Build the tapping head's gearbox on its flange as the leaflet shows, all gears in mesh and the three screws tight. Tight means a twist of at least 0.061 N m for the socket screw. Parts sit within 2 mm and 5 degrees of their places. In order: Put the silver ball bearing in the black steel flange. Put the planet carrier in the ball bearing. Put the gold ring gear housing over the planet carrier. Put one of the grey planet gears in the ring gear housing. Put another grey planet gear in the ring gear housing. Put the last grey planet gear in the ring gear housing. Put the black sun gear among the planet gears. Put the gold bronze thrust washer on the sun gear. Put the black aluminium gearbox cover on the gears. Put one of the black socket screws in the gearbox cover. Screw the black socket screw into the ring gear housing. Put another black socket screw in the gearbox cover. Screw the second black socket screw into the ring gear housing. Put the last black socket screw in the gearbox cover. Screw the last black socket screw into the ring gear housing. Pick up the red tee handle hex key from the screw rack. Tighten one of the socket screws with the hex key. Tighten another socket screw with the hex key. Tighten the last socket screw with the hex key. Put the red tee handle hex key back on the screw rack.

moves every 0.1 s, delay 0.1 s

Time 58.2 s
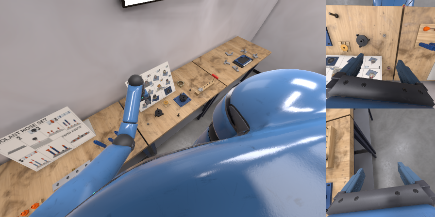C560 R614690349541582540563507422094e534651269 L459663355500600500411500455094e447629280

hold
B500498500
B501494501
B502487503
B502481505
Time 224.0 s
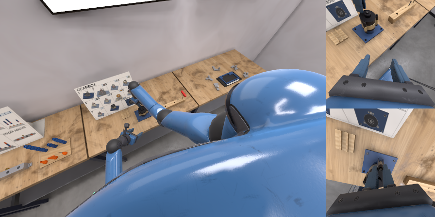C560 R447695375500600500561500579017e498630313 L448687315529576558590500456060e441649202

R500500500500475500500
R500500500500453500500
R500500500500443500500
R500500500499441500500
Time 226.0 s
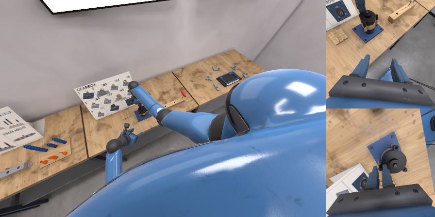C560 R447694375500600500527500404014e497630314 L448687315529576558590500456060e441649201

R500499500500441500500
R500499500500441500500
R500500500500442500500
R500500500500441500500
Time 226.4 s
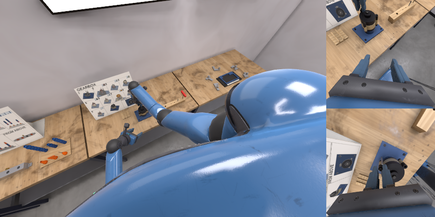C560 R446694375500600500587500451014e498630314 L448687315529576558590500456060e441649202

R500499500500441500500
R500499500500446500486
R500500500500466500500
hold
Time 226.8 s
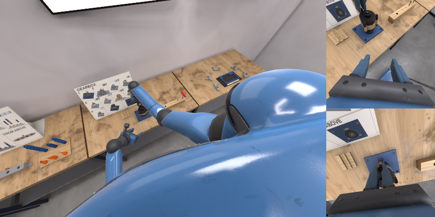C560 R446694375500600500591500541014e497630314 L448687315529576558590500456060e441649202

hold
hold
hold
R500499500500504500500
R500500500500525500500
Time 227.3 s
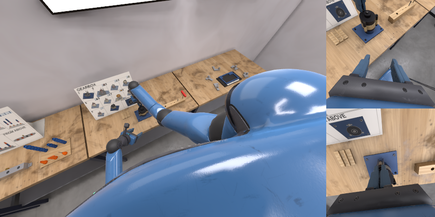C560 R446695375500600500589500545007e497630314 L448687315529576558590500456060e440649202

R500500500500547500500
R500500499500556500500
R499500499500558500500
R499500499500559500500
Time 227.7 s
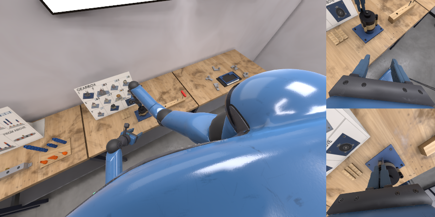C560 R447695375500600500600500498007e497630314 L448687315529576558590500456060e440649202

R499500500500559500500
R499500500500558500500
R499500500500559500500
R498500500500559500500
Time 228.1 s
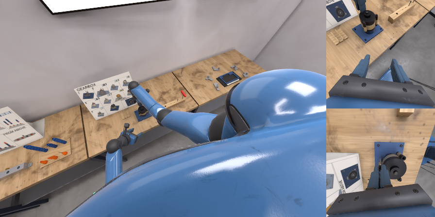C560 R447695375500600500552500415007e497630314 L448687315529576558590500456060e440649202

R498500500500558500500
R498500500501558500500
R498499501501559501500
R498500501500559501500
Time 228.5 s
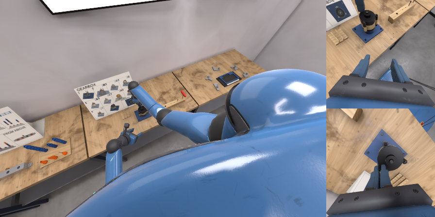C560 R447695375501600500476500403007e497630314 L448687315529576558590500456060e440649202

R498500501500559500500
R498500501501558500500
R499500501501558501500
R499500501500559501500
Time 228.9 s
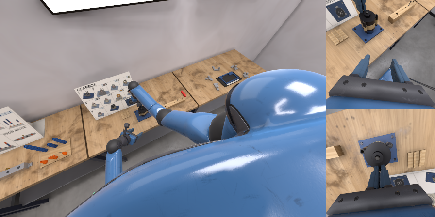C560 R447695375501600500405501468007e497630314 L448687315529576558590500456060e440649202

R499500501500559500500
R499500501501559500500
R499500501501559500500
R500500501500559500500
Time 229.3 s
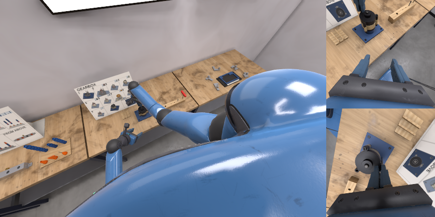C560 R446695375500600500416501554007e497630314 L448687315529576558590500456060e440649202

R500499501500559500500
R500500501500558500500
R500500501501558500500
R500500501501559500500
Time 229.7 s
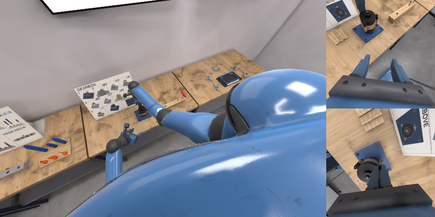C560 R447695375500600499490501599007e497630314 L448687315529576558590500456060e441649202

R500499500500555500500
R500499500500534500500
hold
hold
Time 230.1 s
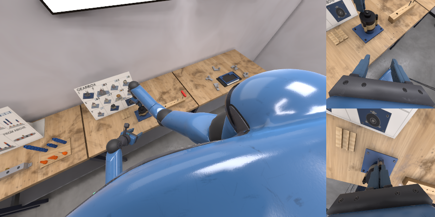C560 R446695375500600500560500580007e498630314 L448687315529576558590500456060e441649201

hold
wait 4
R500499500500501500510
R500499500500501500506
hold
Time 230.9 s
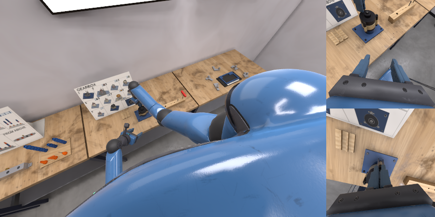C560 R446695375500600500561500579007e497630314 L448687315529576558590500456060e441649201

hold
hold
hold
hold
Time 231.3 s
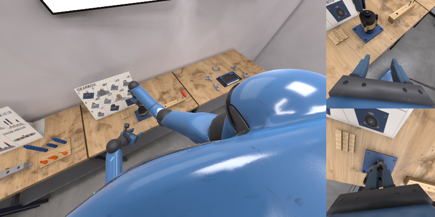C560 R446694375500600500561500579013e497630314 L448687315529576558590500456060e441649202

hold
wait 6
R500494499
R503489500500497500509
R519488505500485500500
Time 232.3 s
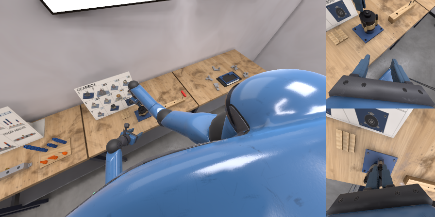C560 R447693375500600500560500580013e498630314 L448687315529576558590500456060e441649201

R537491510500472500500
R547498513500464500500
R550503514500461500500
R551505514500460500500
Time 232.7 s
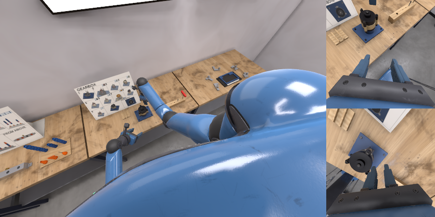C560 R463690379500600500521500598022e505635312 L448687315529576558590500456060e441649202

R550506513500459500500
R550506513500459499500
R550505514500460499500
R551506513500460500500
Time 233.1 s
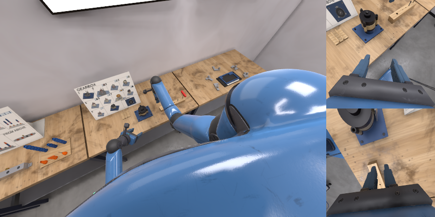C560 R483693384500600500467500595022e516638311 L448687315529576558590500456060e440649201

R551506514500459500500
R551505514500459499500
R550505514500460499500
R549506513500461500500
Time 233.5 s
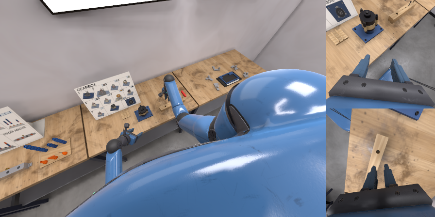C560 R508696390500600500414500552022e524640312 L448687315529576558590500456060e440649202

R546506512500463500500
R537505510501470500500
R526505507501479499500
R514505504500488499500
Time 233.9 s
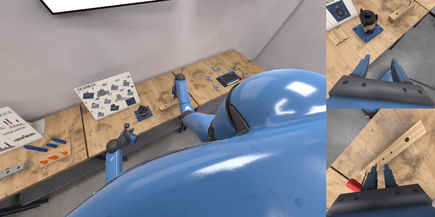C560 R525698395499600500400499508022e531639315 L448687315529576558590500456060e440649201

R506504502500494500500
R502503500
hold
hold
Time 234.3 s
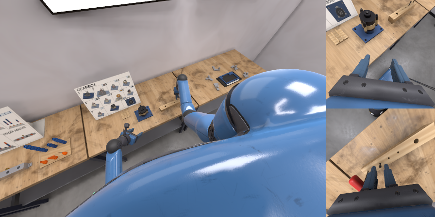C560 R529700396500600500400500496022e533638316 L448687315529576558590500456060e441649201

R500500500
hold
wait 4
R500505500
R501510500
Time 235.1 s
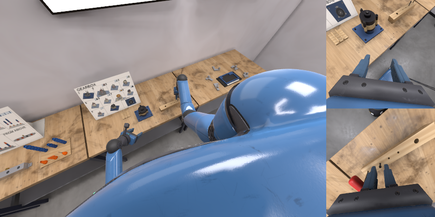C560 R529700396500600500400500496022e533638316 L448687315529576558590500456060e441649202

R501511500
R500509500
R500505500
hold
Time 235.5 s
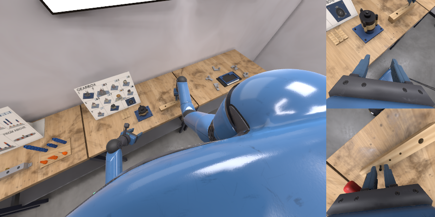C560 R529705396500600500400500496022e533638316 L448687315529576558590500456060e440649201

hold
R500499500500500500478
hold
R500500500
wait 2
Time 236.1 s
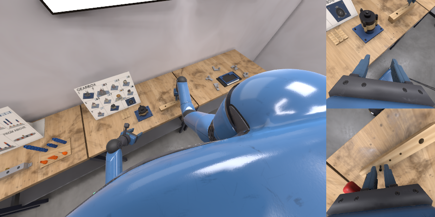C560 R530705396500600500400500496019e533638316 L448687315529576558590500456060e440649202

hold
hold
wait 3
R500490500
R500478500
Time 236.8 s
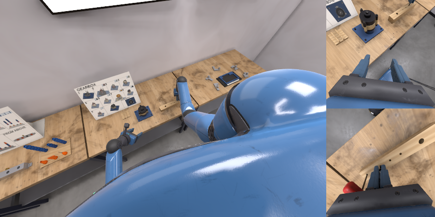C560 R530705396500600500400500496007e533638316 L448687315529576558590500456060e441649201

R500468499
R498463498500496500500
R486469493500479500500
R473479488499462499500
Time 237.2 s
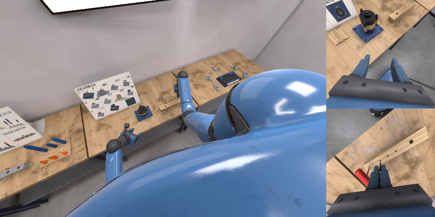C560 R528690395500600501401500490007e533638315 L448687315529576558590500456060e440649202

R466488485499452499500
R464493484500448500500
R464495483500447501500
R465495483499447500500
